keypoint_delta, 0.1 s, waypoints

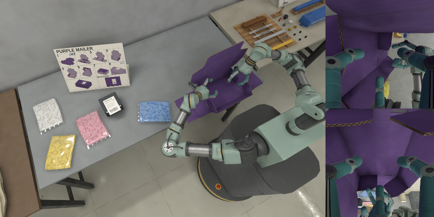R 464 1062 719, -33 93 -18, 1 -19 -98, 74, tips 0 -44 147, 37 23 147, -40 23 147. L 304 1059 662, 65 39 66, -3 -85 53, 70, tips 0 44 146, 34 -20 147, -38 -22 147. Base. Camera 1978, 0 90 43, 100 0 0

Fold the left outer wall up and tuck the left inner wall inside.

R579498514415455449434425469t500499500i501500500m501500500 L498510502501486508505511488t500500500i518482498m500500500 B500500501
